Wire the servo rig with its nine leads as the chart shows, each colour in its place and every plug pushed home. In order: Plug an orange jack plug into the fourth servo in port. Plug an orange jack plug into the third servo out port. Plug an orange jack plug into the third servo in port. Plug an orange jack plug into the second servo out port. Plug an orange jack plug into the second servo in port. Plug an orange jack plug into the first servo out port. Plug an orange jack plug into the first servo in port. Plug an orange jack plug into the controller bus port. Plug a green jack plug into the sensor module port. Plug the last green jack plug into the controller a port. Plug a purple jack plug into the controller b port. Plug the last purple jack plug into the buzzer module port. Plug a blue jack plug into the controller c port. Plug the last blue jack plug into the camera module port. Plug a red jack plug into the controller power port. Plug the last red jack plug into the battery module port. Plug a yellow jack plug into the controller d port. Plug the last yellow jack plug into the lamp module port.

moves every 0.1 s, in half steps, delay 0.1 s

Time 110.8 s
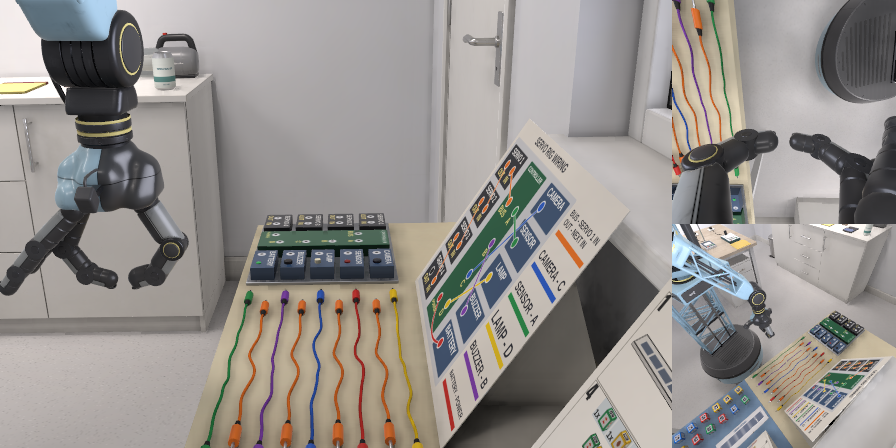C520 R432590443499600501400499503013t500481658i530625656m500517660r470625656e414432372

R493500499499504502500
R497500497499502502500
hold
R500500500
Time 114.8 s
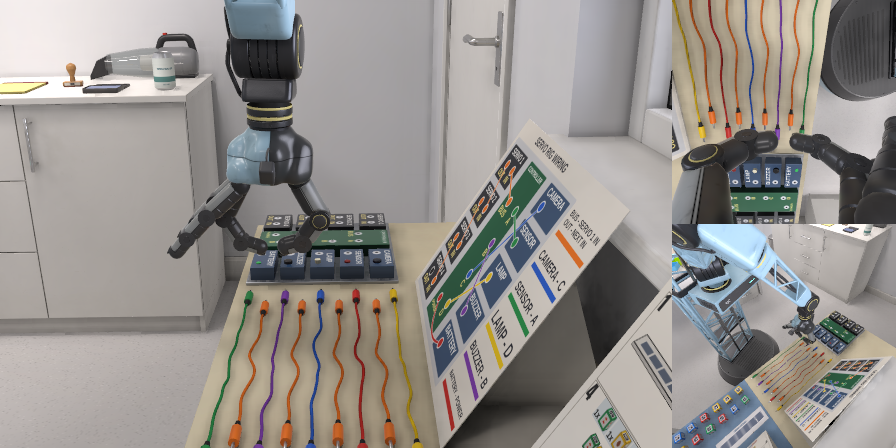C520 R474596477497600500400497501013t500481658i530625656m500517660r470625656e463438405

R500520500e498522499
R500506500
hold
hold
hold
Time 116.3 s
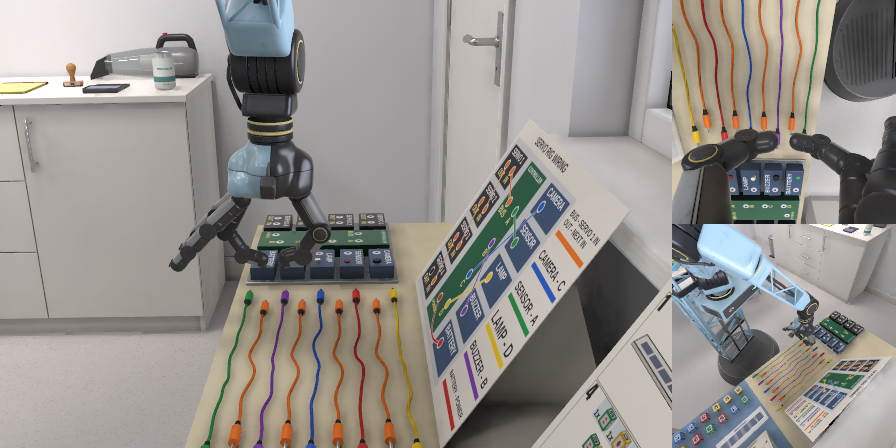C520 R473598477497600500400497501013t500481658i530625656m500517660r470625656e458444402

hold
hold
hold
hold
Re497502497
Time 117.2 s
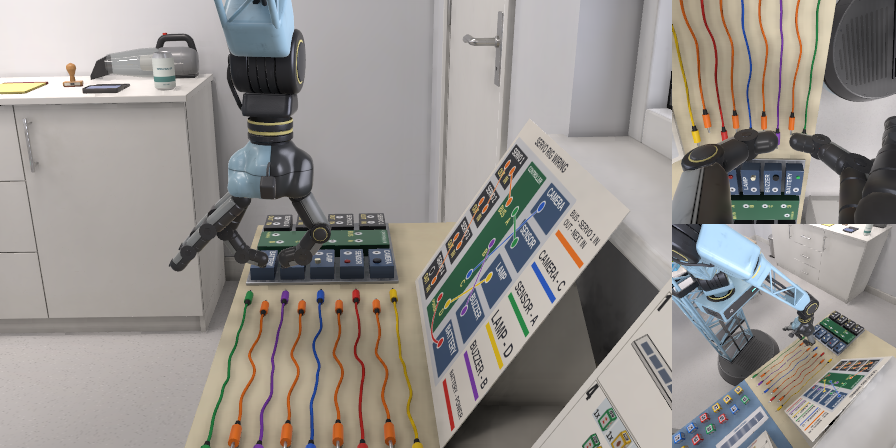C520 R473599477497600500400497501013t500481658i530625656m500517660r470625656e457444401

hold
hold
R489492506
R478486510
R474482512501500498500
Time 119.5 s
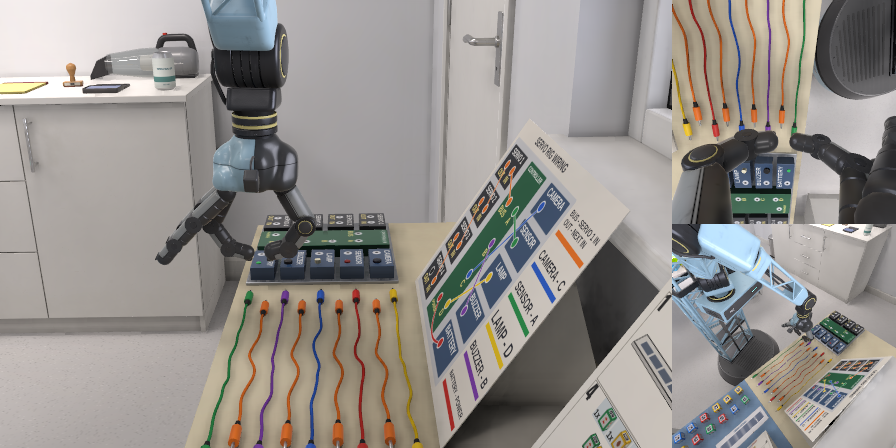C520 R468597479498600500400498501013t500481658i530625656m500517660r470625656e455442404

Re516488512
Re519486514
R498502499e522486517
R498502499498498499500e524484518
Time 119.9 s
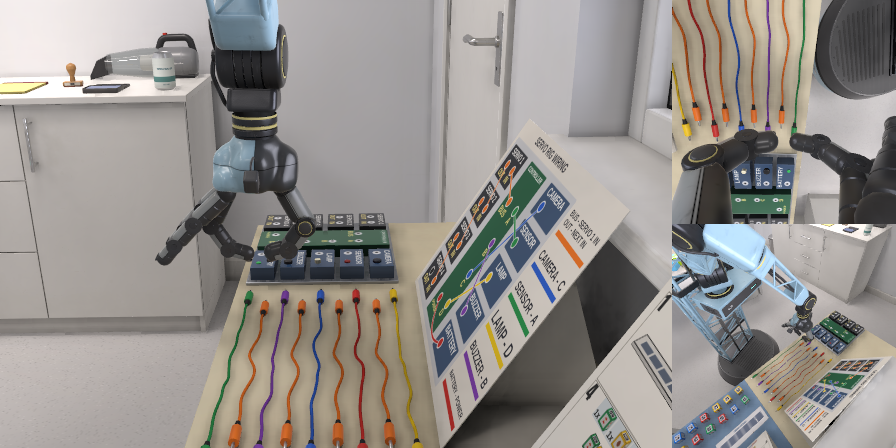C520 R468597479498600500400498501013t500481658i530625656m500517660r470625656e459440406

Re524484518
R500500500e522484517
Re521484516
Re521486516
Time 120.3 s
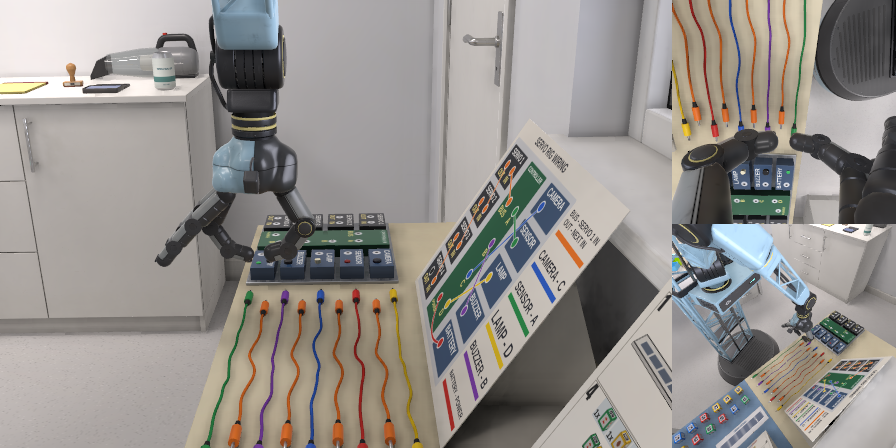C520 R468597479498600500400498500013t500481658i530625656m500517660r470625656e464437410

Re520486517
Re519486514
R498498499e519488514
Re519488514
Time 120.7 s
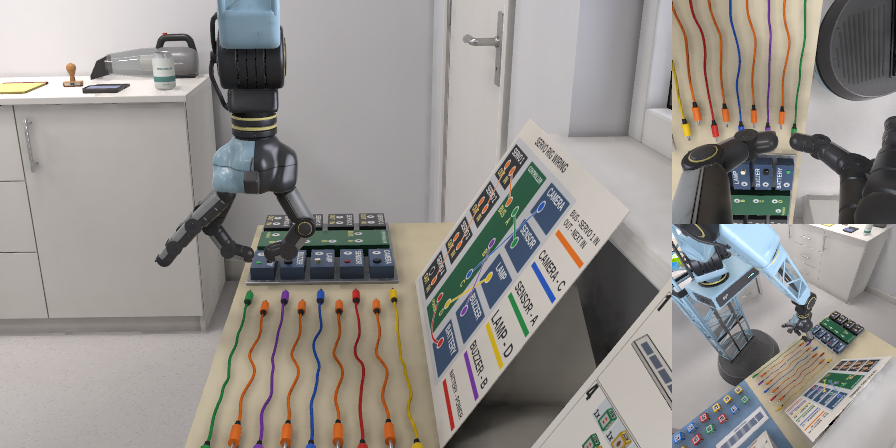C520 R468597479498600500400498500013t500481658i530625656m500517660r470625656e468434413

Re517490514
Re514492512
Re509494508
R501498498e506494505
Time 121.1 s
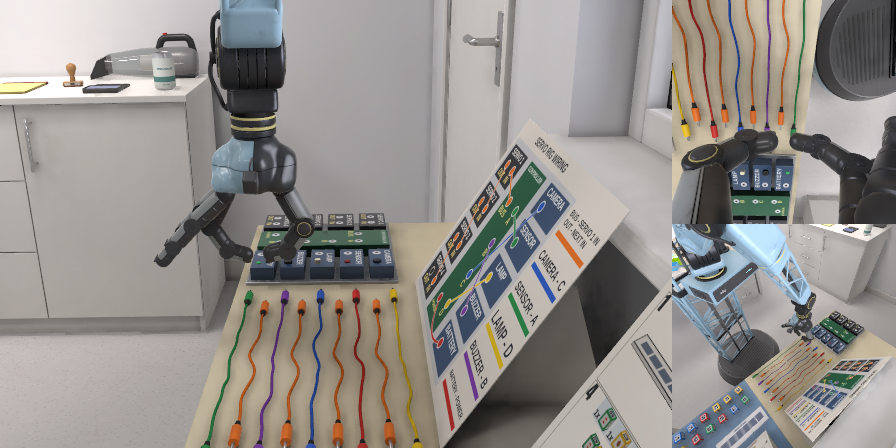C520 R468597479498600500400498500013t500481658i530625656m500517660r470625656e472432416

Re503496503
hold
hold
hold
R500518500
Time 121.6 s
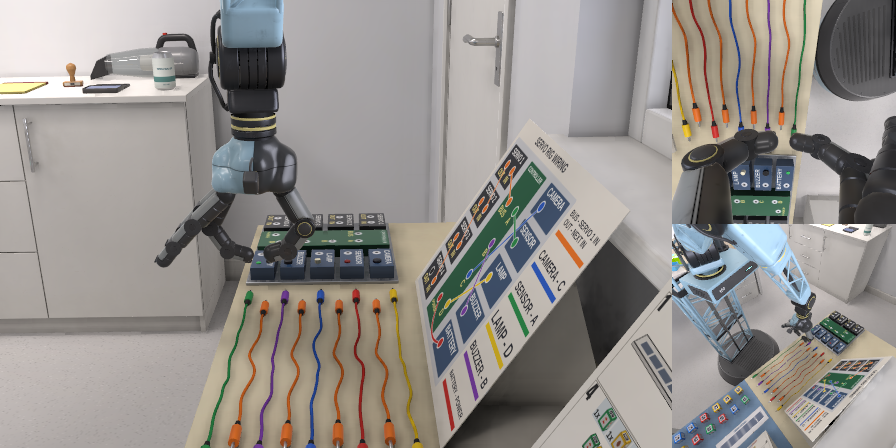C520 R468597479498600500400498500013t500481658i530625656m500517660r470625656e473432416

R500540500
R500560503
R502568501
R500566500
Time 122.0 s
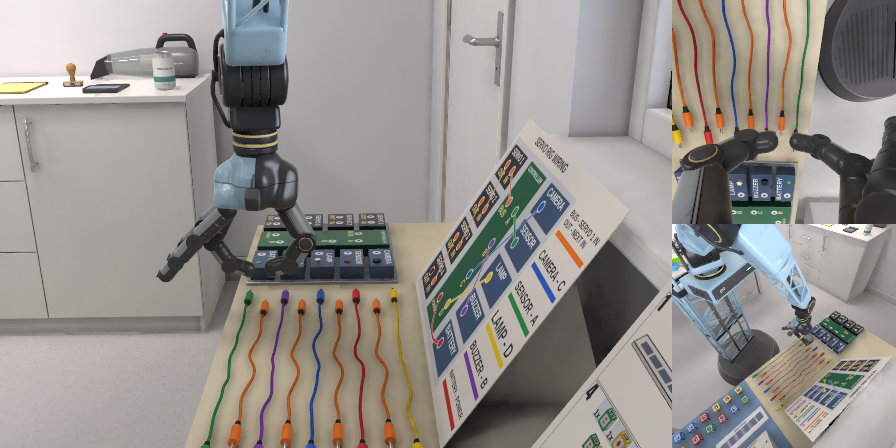C520 R469605480498600500400498501013t500481658i530625656m500517660r470625656e476438419

R500558500
R500540500e516540503
R500524500
R500510500
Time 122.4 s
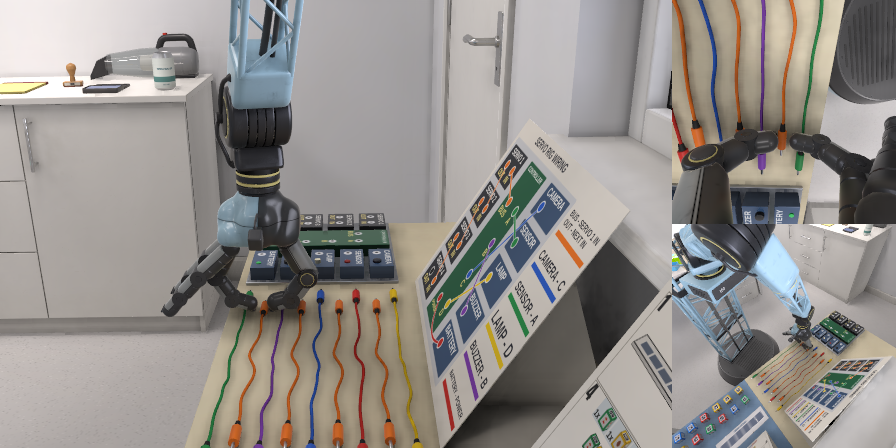C520 R469617480498600500400498501013t500481658i530625656m500517660r470625656e481450421

hold
R498504499
hold
hold
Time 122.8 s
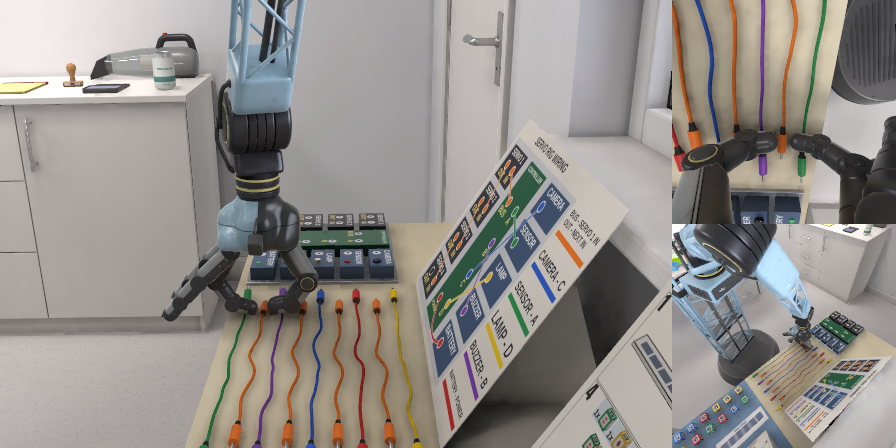C520 R469618480498600500400498501013t500481657i530625656m500517660r470625656e481450421

hold
Rt500501501m500498500
Rt500504500m500495500
hold
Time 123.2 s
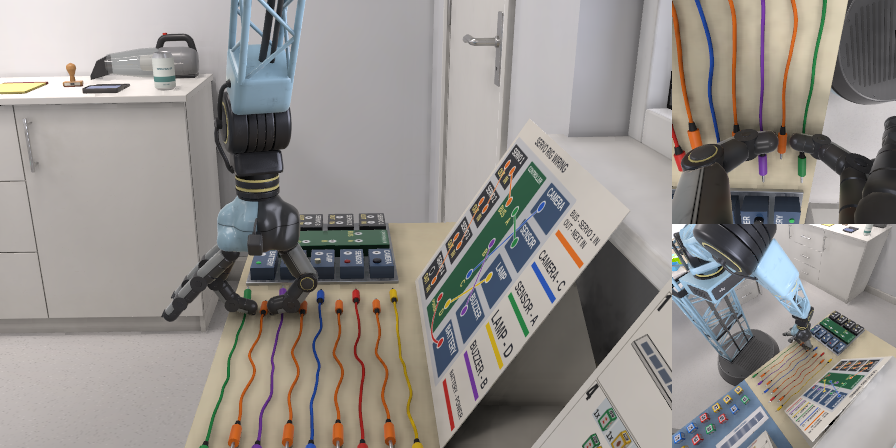C520 R469618480499600500400499501012t500481657i530625656m500517660r470625656e481450421

Rt500504500m500495500
Rt500504500m500495500
Rt500505497i500497503m500490494r500497503
Rt500512493i500493506m500479487r500493506
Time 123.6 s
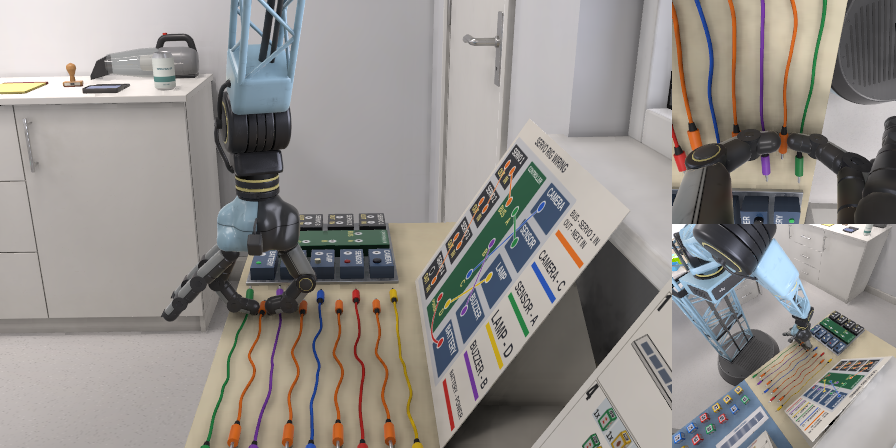C520 R469618480498600500400498501006t500484658i530625656m500513660r470625656e481450421

Rt500518488i500493506m500471479r500493506
R500500500t500517490i500492506m500473482r500492506
R500488500t500514492i500492506m500477485r500492506
R500474503497500500500i500492506r500492506
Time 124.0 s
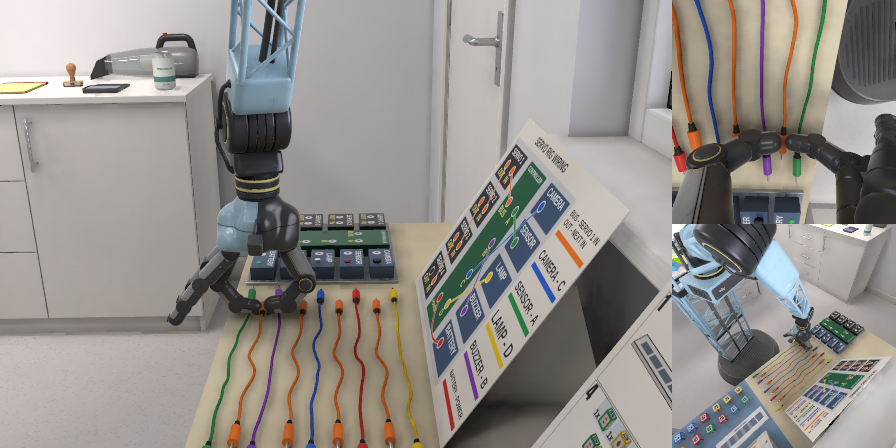C520 R469618480498600500400498501002t500486656i530617663m500511659r470617663e481450421

R499466510489500501500t500514492i500492505m500476485r500492505
R499468520479500500500t500512493i500492505m500479487r500492505
R499478528470500501500t500510495i500493504m500482490r500493504
R498486533466500500500t500508496m500486492
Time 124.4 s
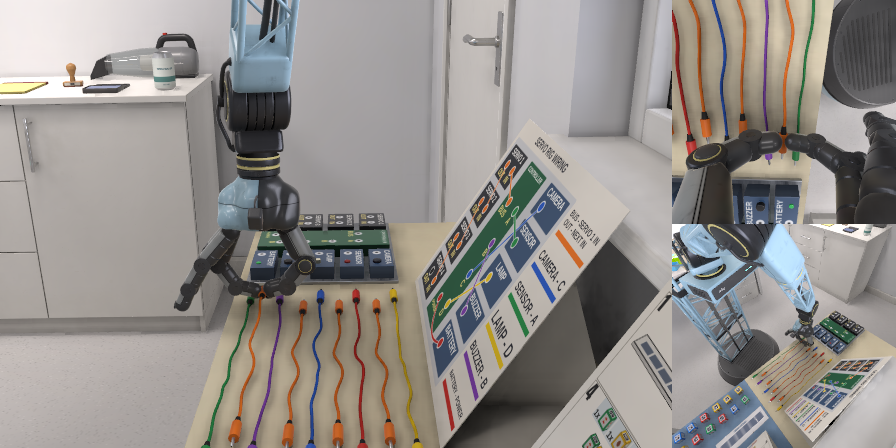C520 R469611482498600490400498501002t500486657i530607670m500511659r470607670e479445427

R498488533463500500500i500499500m500487493r500499500
R497488534463500500500i500502499r500502499
R497490534465500501500
R498490533463498500500t500507497i500503498m500489494r500503498
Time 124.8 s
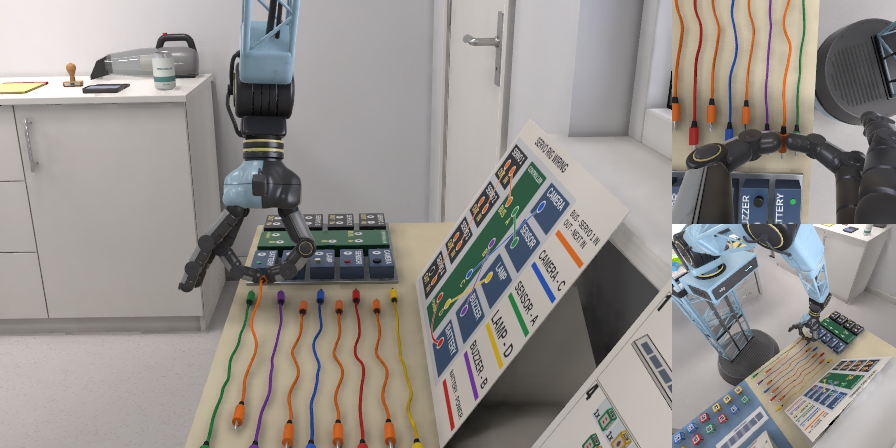C520 R468609488498594466400498501002t500485657i530606671m500511660r470606671e478447446

R498490533463498500500t500504498i500503498m500492496r500503498
R495490533463500500500t500502499i500505497m500496498r500505497
R496490529467500501500i500507496r500507496
R497492524473498500500t500503498i500506496r500506496
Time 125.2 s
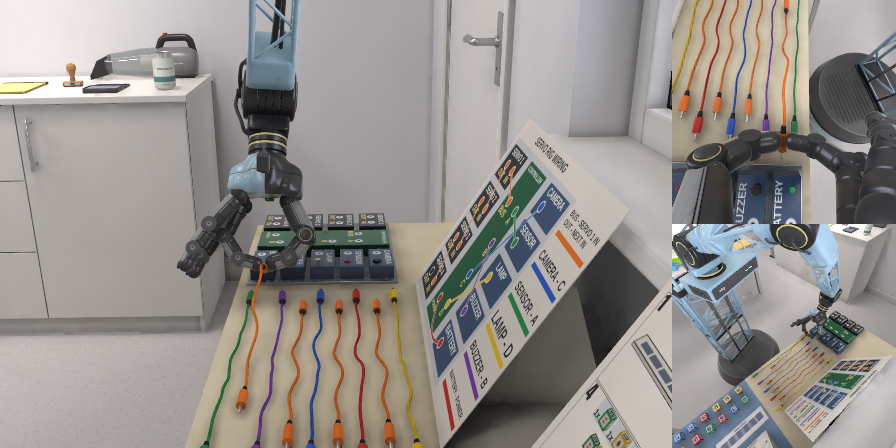C520 R468606494497583444400497501003t500485658i530610668m500512660r470610668e476454465

R499494513484498500500i500504497r500504497
Ri500503498r500503498
R501500498498500499500
hold
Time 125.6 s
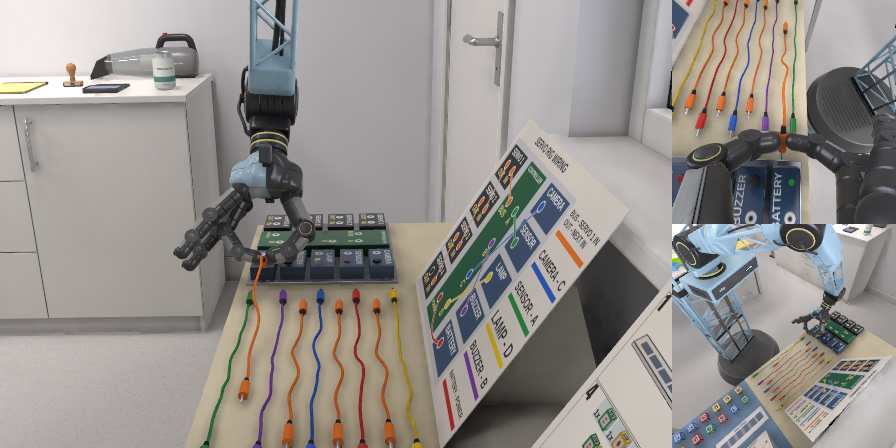C520 R468605496498577436400497501004t500485658i530617664m500512660r470617664e474459474

Ri500501499r500501499
hold
hold
hold
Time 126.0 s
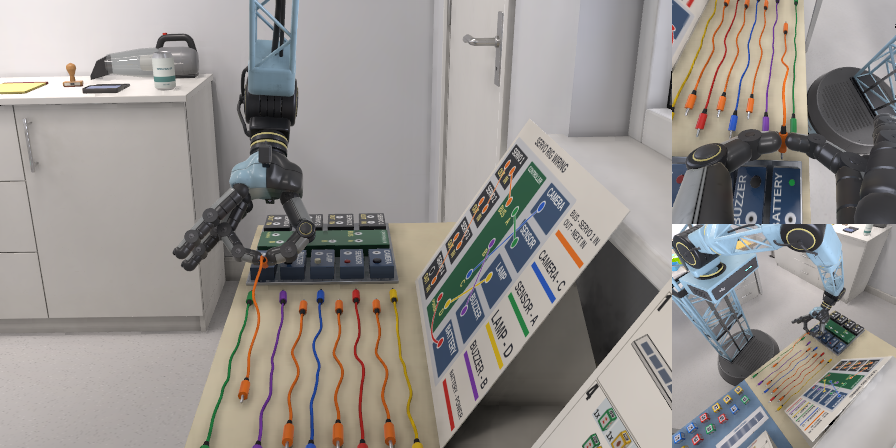C520 R468605496498577436400498501004t500485658i530618663m500512660r470618663e474459474

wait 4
Ri500508493r500508493
hold
hold
hold
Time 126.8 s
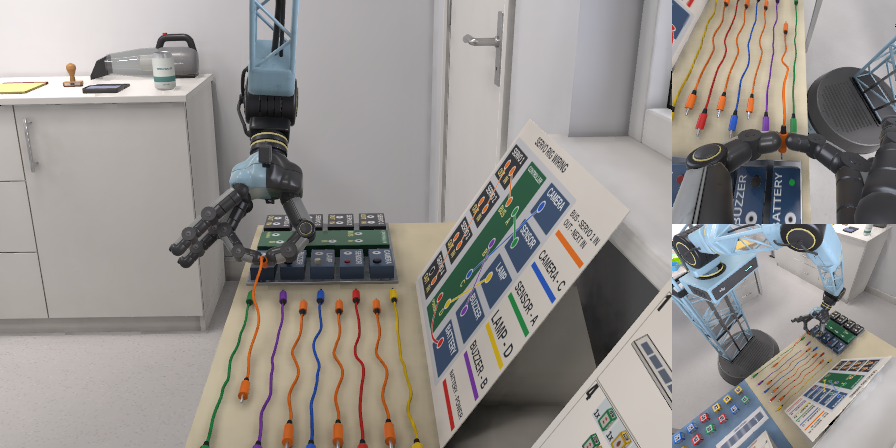C520 R468605496498577436400498501004t500485658i530624657m500512660r470624657e474459474

hold
Ri500501499r500501499
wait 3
R499512510496500499500
R500520521493500499500
R499514526506500500500
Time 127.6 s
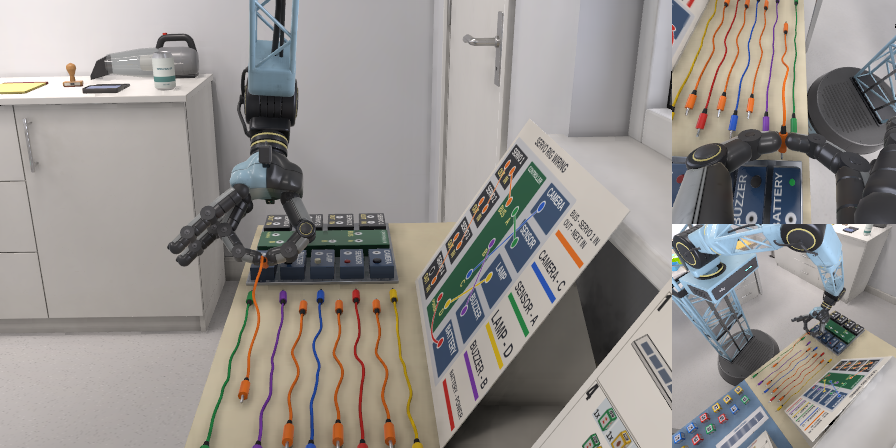C520 R468606497498576435400498501004t500485658i530626655m500512660r470626655e474460475

R499500520521500500500
R500488516534500498500
R501490517541500499500
R500490521545500500500
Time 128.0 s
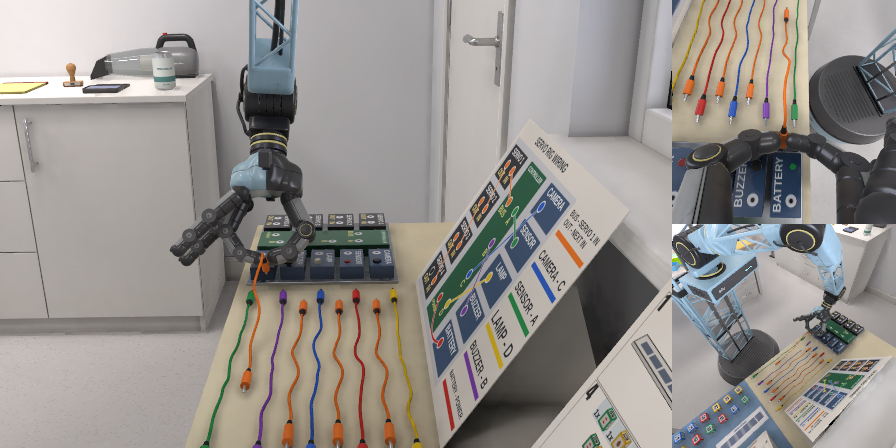C520 R468607501499583444400499500004t500485658i530626655m500512660r470626655e474458472

R500492518545500500500e515460415
R500496518540500500500
R500494516533500499500
R499476507
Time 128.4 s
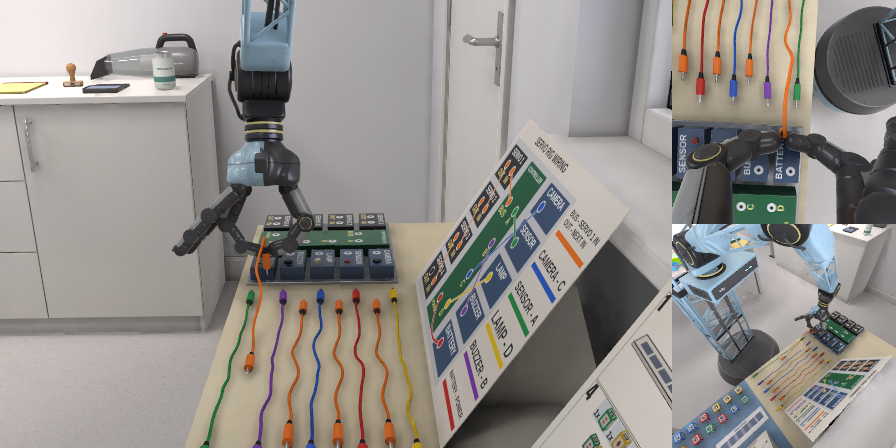C520 R468606506500596471400500500004t500485658i530626655m500512660r470626655e477449457

R500456506502500501500
R498454536487490502500
R498464575483480501500
R493480608486472501500
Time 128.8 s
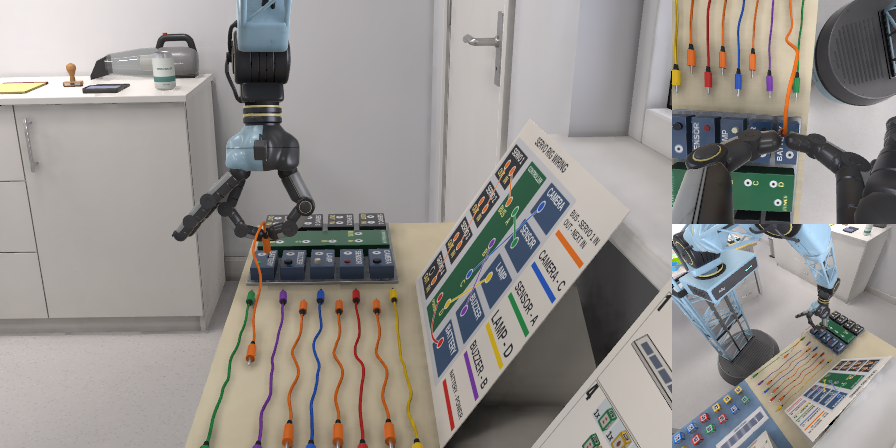C520 R468599510501597475400500497004t500485658i530626655m500512660r470626655e475443455

R493494621493468499500
R494500625498466499500
R493502627498466499500
R493504624498466499500
